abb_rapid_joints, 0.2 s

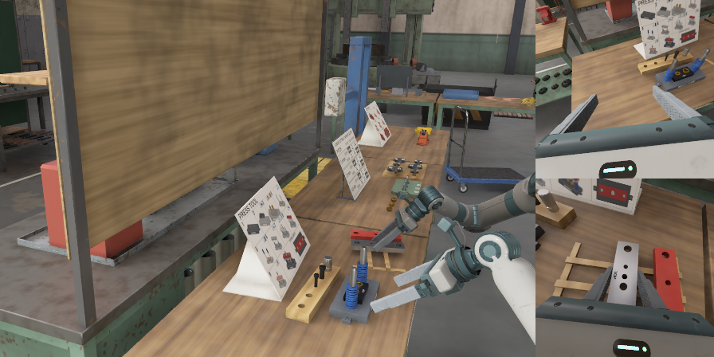R joints 22 51 -22 133 -145 87 42, 591 -332 35, 67 4 -74, 6 -100 0, 56. L joints 29 63 2 129 -107 82 18, 584 380 233, 72 -30 -63, -39 -92 0, 128. Torso joints 638. Base. Camera 665 1400 798, 19 -94 -29, -98 -20 2
T_ROB_R: MoveAbsJ [22.0,50.9,-21.5,133.0,-144.9,86.7,41.7], vmax, fine, tool0;
T_ROB_R: g_MoveTo 56.0;
T_ROB_L: MoveAbsJ [29.0,62.8,1.9,129.2,-107.4,81.8,18.0], vmax, fine, tool0;
T_ROB_L: g_MoveTo 128.0;
Set_torso [638.1];
Set_base [0.0,0.0,0.0];

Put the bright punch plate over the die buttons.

T_ROB_R: MoveAbsJ [25.5,52.5,-20.3,136.4,-138.7,88.4,39.8], vmax, fine, tool0;
T_ROB_R: g_MoveTo 45.9;
T_ROB_L: MoveAbsJ [28.6,62.9,2.2,129.4,-107.4,81.7,18.0], vmax, fine, tool0;
Set_base [-0.1,0.2,0.0];
